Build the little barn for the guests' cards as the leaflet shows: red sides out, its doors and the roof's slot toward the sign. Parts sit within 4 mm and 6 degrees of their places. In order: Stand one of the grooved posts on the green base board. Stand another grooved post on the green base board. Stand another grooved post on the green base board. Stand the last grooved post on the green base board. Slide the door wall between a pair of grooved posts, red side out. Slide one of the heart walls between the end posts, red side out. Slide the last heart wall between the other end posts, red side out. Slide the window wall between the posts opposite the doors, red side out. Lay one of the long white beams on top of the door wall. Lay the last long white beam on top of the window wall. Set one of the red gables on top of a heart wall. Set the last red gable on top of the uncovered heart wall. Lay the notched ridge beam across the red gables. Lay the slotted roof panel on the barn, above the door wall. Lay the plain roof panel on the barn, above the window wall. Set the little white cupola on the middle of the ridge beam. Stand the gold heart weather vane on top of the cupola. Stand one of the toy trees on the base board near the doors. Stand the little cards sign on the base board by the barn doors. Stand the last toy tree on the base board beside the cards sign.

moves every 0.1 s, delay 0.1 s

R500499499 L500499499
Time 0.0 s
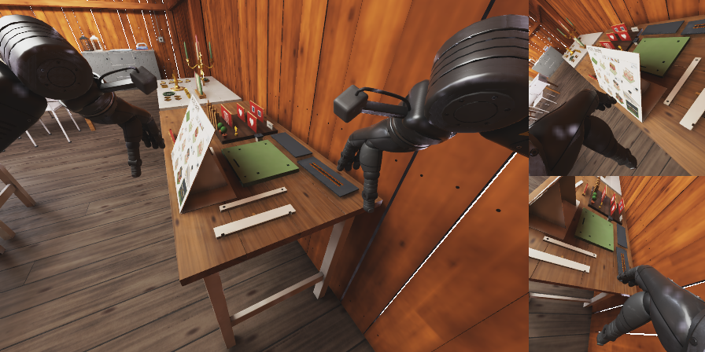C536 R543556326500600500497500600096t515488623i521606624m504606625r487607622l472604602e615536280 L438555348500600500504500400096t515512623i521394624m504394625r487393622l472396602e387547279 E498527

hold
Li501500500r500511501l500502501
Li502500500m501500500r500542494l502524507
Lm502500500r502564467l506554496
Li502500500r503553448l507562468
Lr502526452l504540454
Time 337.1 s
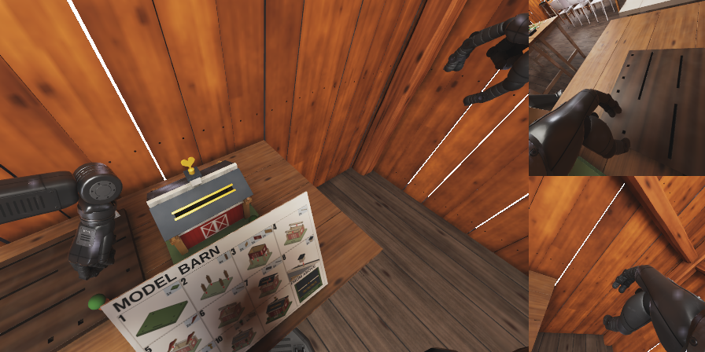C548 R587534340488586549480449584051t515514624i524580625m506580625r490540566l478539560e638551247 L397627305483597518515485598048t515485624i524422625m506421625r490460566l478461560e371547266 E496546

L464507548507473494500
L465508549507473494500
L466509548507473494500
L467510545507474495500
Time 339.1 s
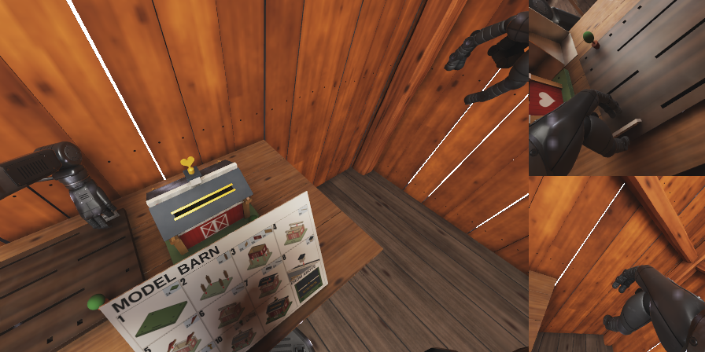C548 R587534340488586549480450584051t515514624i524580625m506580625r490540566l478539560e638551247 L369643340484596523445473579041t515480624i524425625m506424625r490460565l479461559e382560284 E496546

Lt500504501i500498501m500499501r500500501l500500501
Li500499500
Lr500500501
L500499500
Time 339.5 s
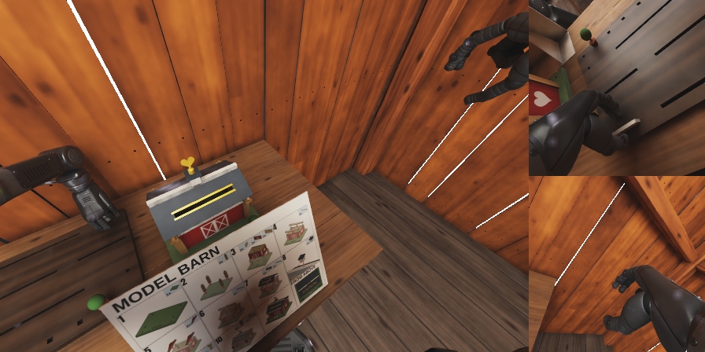C548 R587534340488586549480450584051t515514624i524580625m506580625r490540566l478539560e638551247 L369645340484596522445473579038t515479624i524426625m506426625r490460565l478461560e383561285 E496546

Lt501493500i498504500m498506500
Lt501490501i499504501m497504501
Li499508498m498508497
Lt501491500i500509498m499508497
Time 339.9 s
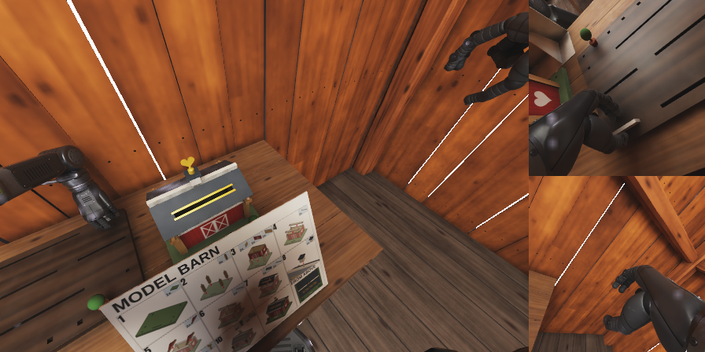C548 R587534340488586549480450584051t515514624i524580625m506580625r490540566l478539560e638551247 L369645340484596522445473579027t516472625i522430625m504430626r490460566l478461560e383561285 E496546

Li500508498m500508497
Lt500496499i499508497m500508496
Lt500495499i499508498m500508497
Lt500494498i499508497m500508496
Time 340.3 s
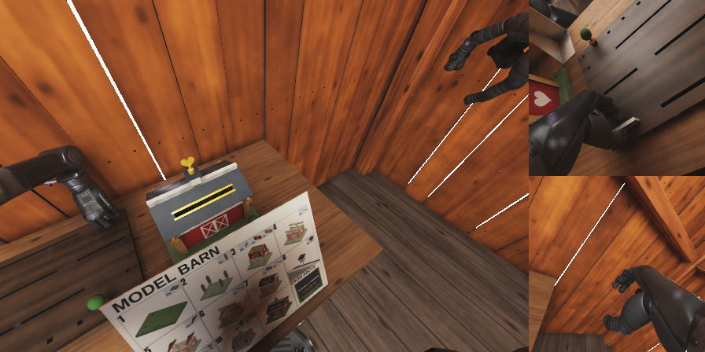C548 R587534340488586549480450584051t515514624i524580625m506580625r490540566l478539560e638551247 L369645340484596522445473579013t517468625i522440622m504440621r490460566l478461560e383561285 E496546

Lt499493498i500507497m501507496
Lt499492498i499508497m501507496
Lt499491497i499507497m501506496
Lt499491498i499506498m500506498
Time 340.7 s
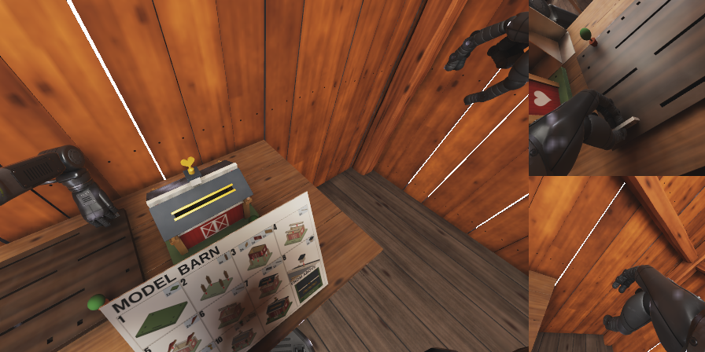C548 R587534340488586549480450584051t515514624i524580625m506580625r490540566l478539560e638551247 L369645340484596523445473579002t516467624i521450619m505450616r490460566l478461560e383561285 E496546

Lt499490498i500507497m500505498
Li500507496m500505498
L501497499t499488497i500507496m500506497
L500493500t499487496i499507496m500506496
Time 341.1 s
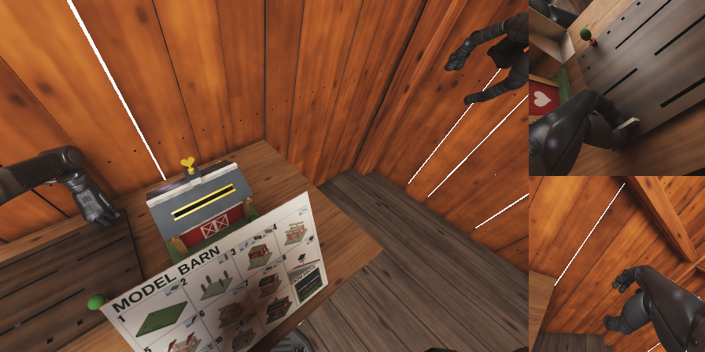C548 R587534340488586549480450584051t515514624i524580625m506580625r490540566l478539560e638551247 L369645340484596522445473579001t515468625i521452618m505452616r490460566l478461560e383561284 E496546

L500486500t500486495i499507496m501507495
L500478499i499507496
L504475496
L510477490
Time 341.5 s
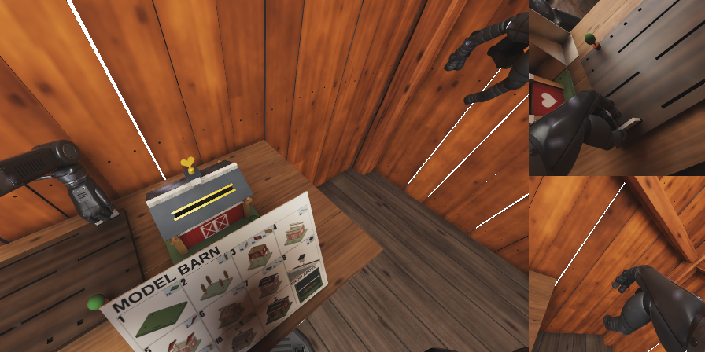C548 R587534340488586549480450584051t515514624i524580625m506580625r490540566l478539560e638551247 L369639340484596522445473579000t515469625i522454617m504453615r490460566l478461560e381558283 E496546

L519483481
L529490470e480484470
L536496463
L541499458
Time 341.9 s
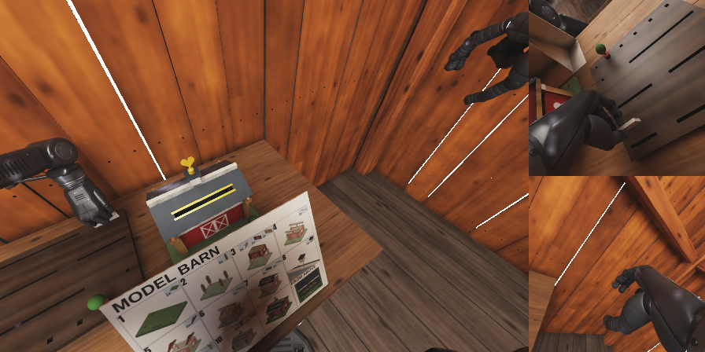C548 R587534340488586549480450584051t515514624i524580625m506580625r490540566l478539560e638551247 L378633332484596523445472579000t515470625i522454617m504454614r490460566l478461560e375552274 E496546

L543500457
L544501457
L544501458
L543501458
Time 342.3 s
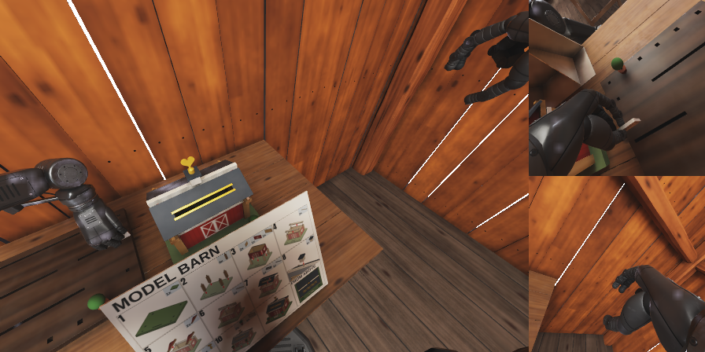C548 R587534340488586549480450584051t515514624i524580625m506580625r490540566l478539560e638551247 L397634313484596523445472579000t515470625i522454617m504454614r490460566l478461560e368551260 E496546

L543501459e495500485
L543501461e497500490
L543501465500501499500e500501498
L542502469e502501505
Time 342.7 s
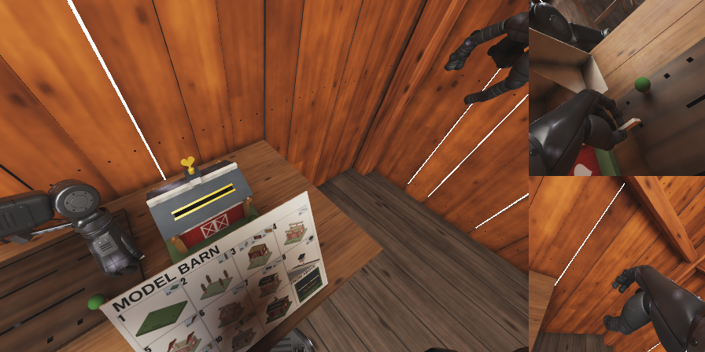C548 R587534340488586549480450584051t515514624i524580625m506580625r490540566l478539560e638551248 L412634299484596523445472579000t515470625i522454617m504454614r490460566l478461560e366551255 E496546

L542502475
L542502481
L542502490
L540502501499500500500
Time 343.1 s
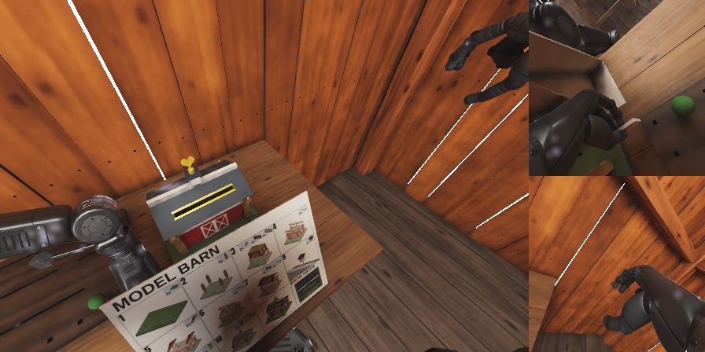C548 R587534340488586549480450584051t515514624i524580625m506580625r490540566l478539560e638551248 L429635290484596523446472579000t515470625i522454617m504454614r490460566l478461560e368552260 E496546

L539501512
L539501522
L539501527e530499546
L539502528
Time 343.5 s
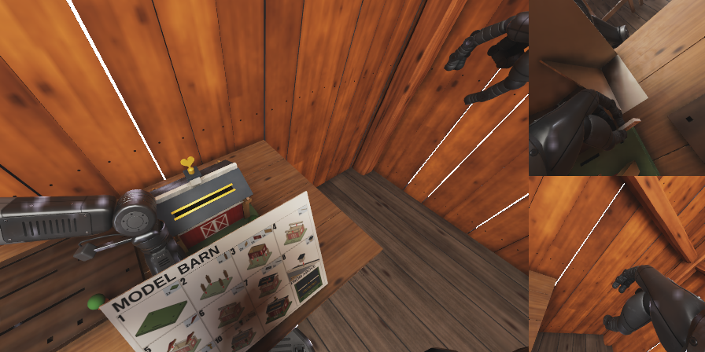C548 R587534340488586549480450584051t515514624i524580625m506580625r490540566l478539560e638551247 L445636295484596522446472579000t515470625i522454617m504454614r490460566l478461560e376553277 E496546

L538501528
L537501527
L534502526
L530502526
